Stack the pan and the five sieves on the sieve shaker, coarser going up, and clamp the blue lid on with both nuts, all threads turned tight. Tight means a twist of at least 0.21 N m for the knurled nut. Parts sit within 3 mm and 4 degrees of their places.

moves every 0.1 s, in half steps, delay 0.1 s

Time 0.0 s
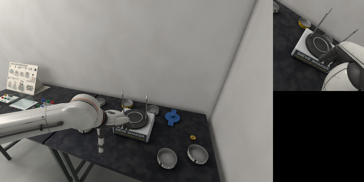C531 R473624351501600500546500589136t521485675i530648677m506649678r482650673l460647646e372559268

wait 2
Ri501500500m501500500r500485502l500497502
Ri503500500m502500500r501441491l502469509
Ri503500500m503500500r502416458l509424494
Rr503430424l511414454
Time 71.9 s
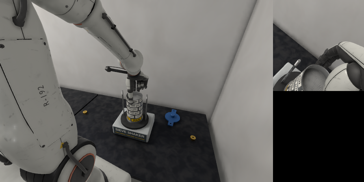C531 R498602408499600501524499597097t521507676i534625678m509626677r486560580l469559573e461484294

Rt500498500i500503500m500503500
Rt500495500i500504500m500505500r500500504l501498503
Rm500503500r500498505l501496505
Rt500497500r500496506l501497508
R502496499r500498507l500500505
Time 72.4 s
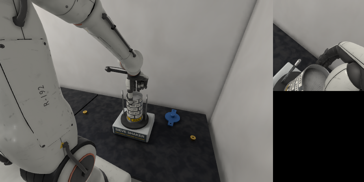C531 R498602408499600501523499597106t521503676i534629678m509631678r486559583l469557575e461484294

Rr500499506l500500503
Rr500501505l500500502
Rt500501500r500500503l501499504
Rr500500503l501500502
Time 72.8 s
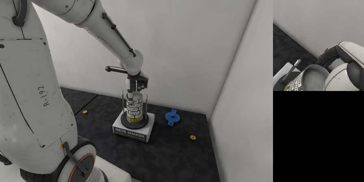C531 R498602408499600501524499597107t521502676i534630678m509631678r486557591l469556581e461484294

R499488498l501500502
R499466498
R508454498500498500500t500507500i500494500m500494500
R519458497500496500500t500512500i500488500m500489500
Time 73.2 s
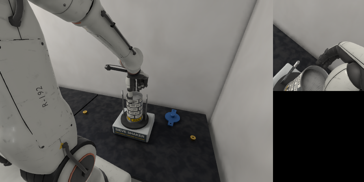C531 R498599408499600501524499597106t521503676i534630678m509631678r486557594l470555584e460484292

R534472496501492502500t500513500i500487500m500488500
R550484496501490502500t500512500i500488500m500488500
R561496495500488500500t500511500i500488500m500488500
R563506496500484500500t500510500i500488500m500488500
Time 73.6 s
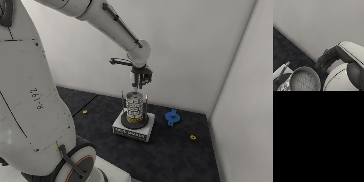C531 R505592408499600502518498598079t521517676i534616678m509617678r486557594l470555584e460484292

R567520498500482500500t500509500i500488500m500488500
R573532505500480500500t500509500i500495500m500496500
R575544513500478500500t500502500i500496500m500496500
R578554520500476500500t500502500m500497500
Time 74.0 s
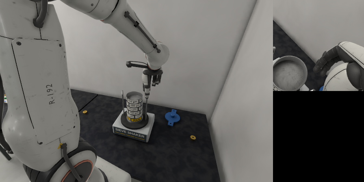C531 R520596408499600501505499600053t521528676i534601678m509603678r486557594l470555584e468485301

R578558527501476497500t500499500i500499500m500500501
R578562531501476497500t500505500i500498500m500499500r500500499l500500499
R577564534502474499500t500502500i500500501m500499500r499500500l500500501
R576566537502474499500t500503500i500498500m500497500l500500501
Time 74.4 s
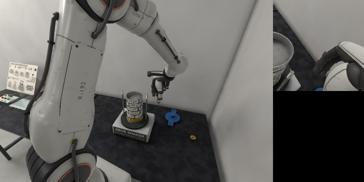C531 R537609414499600500486500599050t521530677i534600678m509602678r486557594l470555584e486493318

R573566536501476497500t500509499i499496499m500494499r500501497l500501498
R570564538501476497500t500501500i500501499m500499500r501500500l501500500
R572566537504476498500i500502500m500501500r500500501
R571570535504478498500
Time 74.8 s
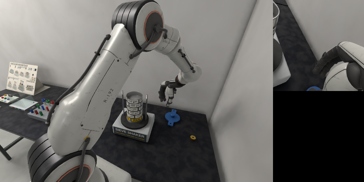C531 R553624422499600499466500594039t522537676i533597677m509598677r486558592l470556583e504509332

R562572533501480497500
R554572530501482497500t500499500
R542568523501486497500
R522554511504492498500
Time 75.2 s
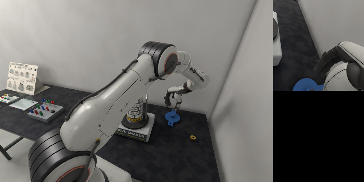C531 R568640430499600499451500587045t521533676i534600678m509600678r486557594l470555585e519533342

R507534505
hold
R498498501
hold
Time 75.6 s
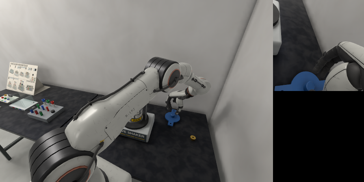C531 R571648432499600500448499585045t521533676i534600678m509600678r486557594l470555585e522542344

hold
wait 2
R497496499
hold
hold
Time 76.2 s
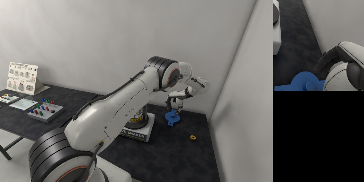C531 R571648432500600500448499585045t521533676i534600678m509600678r486557594l470555585e522542344

hold
R499514498
R500532496t500502500i500498500m500498500
R500542496t500505500r500500499l500500499
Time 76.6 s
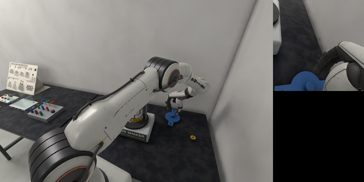C531 R571651432500600500448500585045t521533676i534600678m509600678r486557594l470555585e522542345

R501538497t500502500r500500499l500500501
R499530498499500498500t500506500i500494500m500494500r501500500l500500501
R496522497t500510500i500489500m500488500r500500501l500500501
R497510499t500511500i500488500m500488500
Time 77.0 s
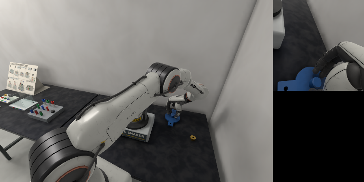C531 R571659432500600500448500585035t522538676i534595678m509595678r486557594l470555585e524548346

Rt500506500i500493500m500498500l500500499
Rt500505498i499500499m500499498r500500498l501500498
Rt501515495i499497498m500494496r500500496l501500496
Rt502523491i498492496m499488494r500500496l501501496
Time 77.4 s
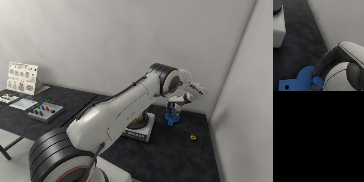C531 R571660432500600500448500585023t522545676i533587678m509590678r486557593l470555584e524548346

Rt502521493r500500496l501501496
R499494498t501522493i499489497m499485495r500500496l501501496
R499480498r500500496
R497460499r500501496l500501497
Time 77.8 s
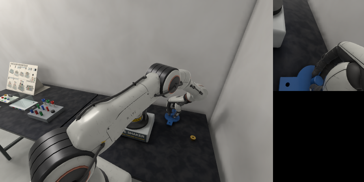C531 R571659432500600500448500585019t522547675i533586677m508590677r486557588l470557579e524548346

R490434498500506500500i498491497r500501496l500501497
R482412496500514500500
R471400493500522500500r499501496l500501497
R461398491500528500500
